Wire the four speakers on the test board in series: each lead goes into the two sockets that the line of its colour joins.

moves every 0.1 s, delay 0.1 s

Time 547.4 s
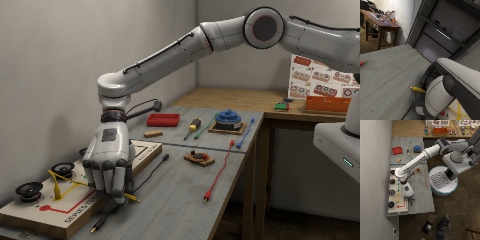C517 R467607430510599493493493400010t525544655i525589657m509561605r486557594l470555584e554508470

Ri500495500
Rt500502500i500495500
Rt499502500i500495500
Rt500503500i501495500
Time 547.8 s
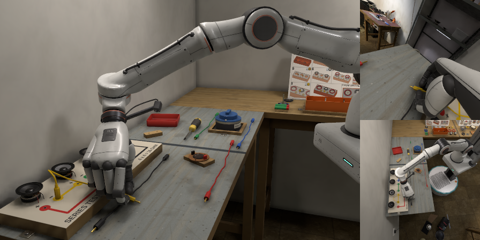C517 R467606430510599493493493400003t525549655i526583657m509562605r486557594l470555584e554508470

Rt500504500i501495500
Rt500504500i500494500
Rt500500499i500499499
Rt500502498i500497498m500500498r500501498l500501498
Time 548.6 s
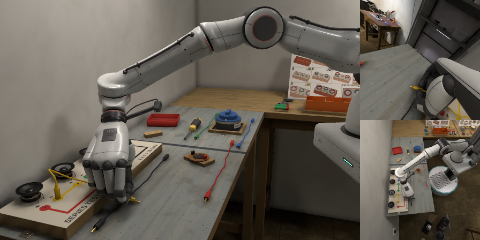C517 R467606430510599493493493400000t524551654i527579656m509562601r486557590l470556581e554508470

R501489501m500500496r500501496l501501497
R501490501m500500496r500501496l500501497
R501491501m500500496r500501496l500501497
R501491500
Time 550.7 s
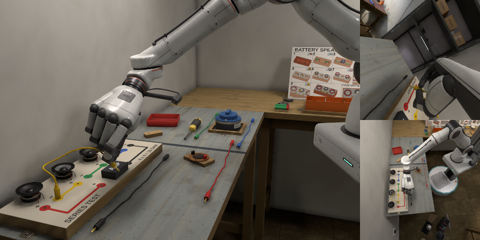C517 R456582434458588479495475403000t525551655i526578657m509564590r486560580l469559573e569481476

R484490506505504516500t500504498i501496498
R483491506507504516500t501505498
R481493506508504516500t501506498i501494497m500500499
R479497507509504515500t501507497r500501499l501500499
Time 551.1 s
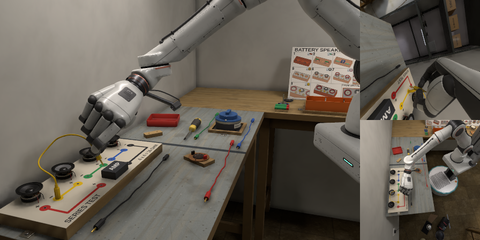C517 R447578437437577489494481402000t525552655i526578657m509564590r486560580l469559573e572477475

R478503508509503513500i501493496
R478510508508502511500t501508496i502492496
R481518507505501507500t501509496i502491495
R485522505t501510496
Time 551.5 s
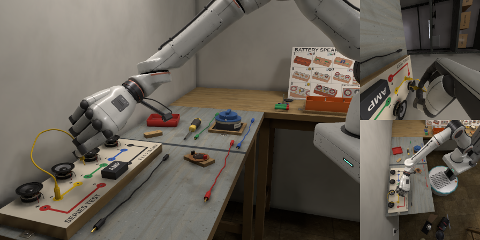C517 R436580441424565500492492401000t525552655i527578657m509564589r486561579l469559572e571479473

R489522504
R492516503
R497508502500501501500
R500502501t501507497i501493497
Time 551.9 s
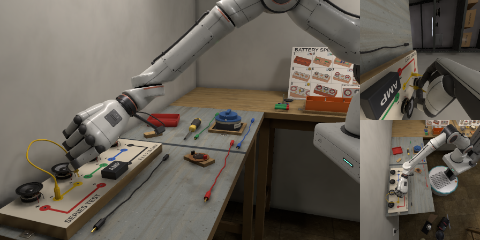C517 R431589442423564501492492401000t524552655i527578657m509564589r486561579l469559572e565487474

Rt501506497i501494497
Rt500504498i500495498
Rm500500501l500500501
Rr500500501
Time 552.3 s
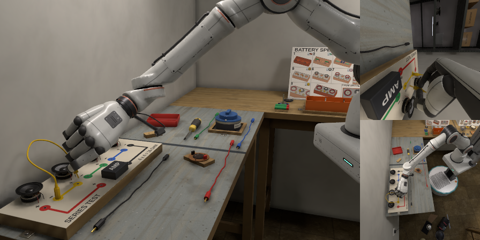C517 R431589442423564502492492401000t524552655i526578657m509564589r486561579l469559572e564487474

hold
hold
hold
R500502501
R499505501
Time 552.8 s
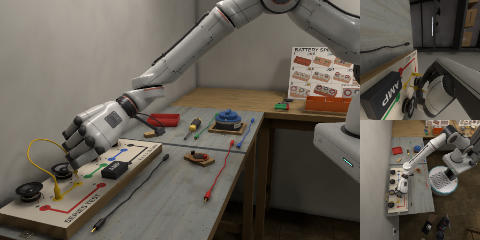C517 R431589442423564502492492401000t524552655i526578657m509564590r486561580l468559573e564487474

R498507501
R498506501
R500505501
R501503501
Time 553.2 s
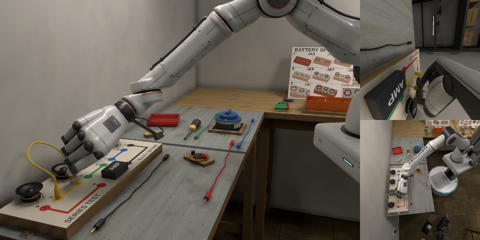C517 R430592443423564501492492401000t524552655i526578657m509564590r486561580l468559573e563490474

R501501500
R502500500
R502500501
R503499502
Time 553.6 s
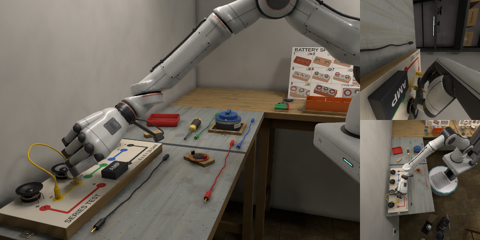C517 R430593443423564502492492401000t524552655i526578657m509564590r486561580l468559573e562490474

R504500501
R506501499
R506501498
R506502498t501505498i501495497l501500500
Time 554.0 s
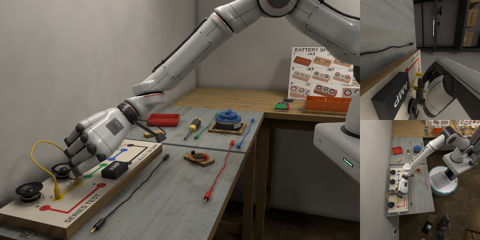C517 R431593443423564501492492401000t524552655i526578657m509564590r486561580l468559573e563489474

R505502499t501506497i501494496
Rt502507497i502493496r499500499
R501500500t501506497i501494496m500500499
Rt501504498i501495497
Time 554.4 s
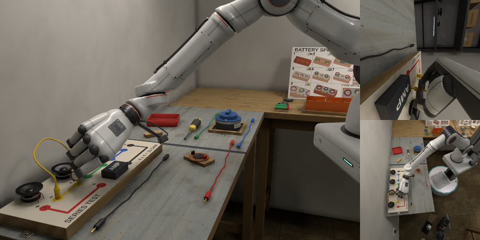C517 R433594442423564502492492401000t524552655i526579657m509564590r486561580l469559573e563489474

Rt501505498i501494497
Rt502508497i502491496m500500501r500500501
Rt503516493i503485491m500500503r500500502l501499502
Rt504525487i505477485
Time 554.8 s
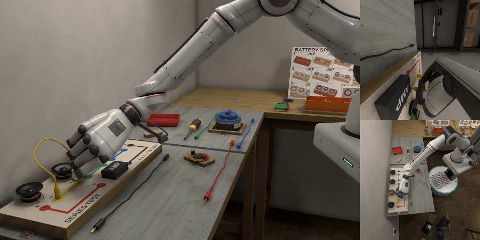C517 R433594442423564502492492401000t524552655i526578657m509564589r485561580l469559573e563489474

Rt505531482i506471479m500500501r500500499l501500500
Rm500500499
R501502500t506531481i507470478m500500498r500501498l500501498
R501505500
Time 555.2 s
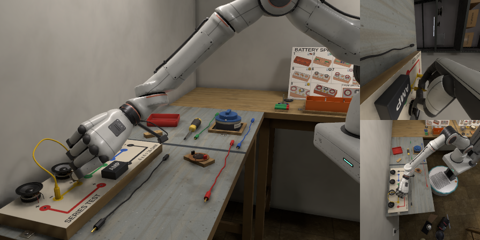C517 R433594442423564502492492401000t524553655i526579658m509564591r486560580l469559573e563489474

R502508500
R502508499
R503508499
R503510500
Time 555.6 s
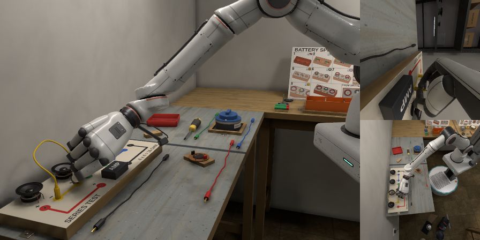C517 R433596442423564502492492401000t523553655i526579658m509563589r486561580l468559572e563490474

R503510500
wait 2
R502508500
R502509500
R502510500
hold
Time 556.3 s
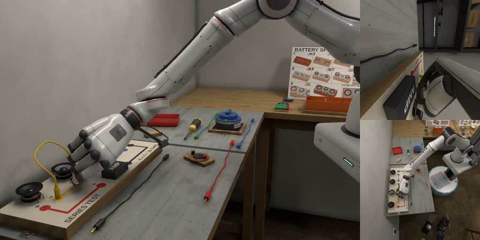C517 R433597442423563501492492401000t523553655i526579658m509563589r486561580l468559572e562491474

hold
R502506500
R501502500
R501500500
R501499500
R501498500
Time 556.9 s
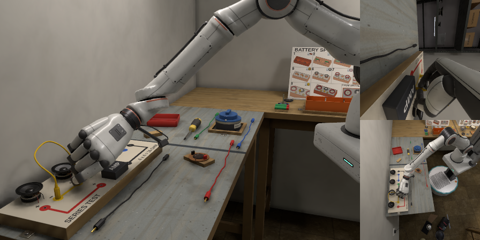C517 R433597442423564502492492401000t523553655i526579658m509563589r486561580l468559572e562490474

R501497500
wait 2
R501498500t503517491i504483490
R501499500t499500500i500499500
Rt500499500i500501500
R501498500t500498500i500502500
R505494501t500498500i500503500
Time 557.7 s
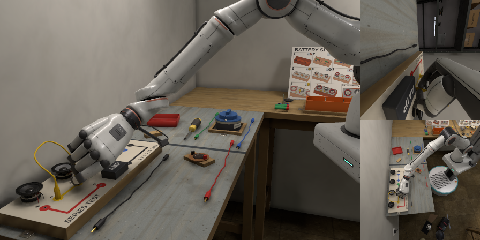C517 R433597442423564501492492401000t523552655i526579658m509563589r486561580l468559572e563490474

R510487500t500497500i500503500
R514479500500499500500t501492499i499509499m500499506r500497504l501498503
R515472500500499501500i499509499m500498510r500498504l501497505
R518465504500499501500t501496500m500498511r500497509l501497508
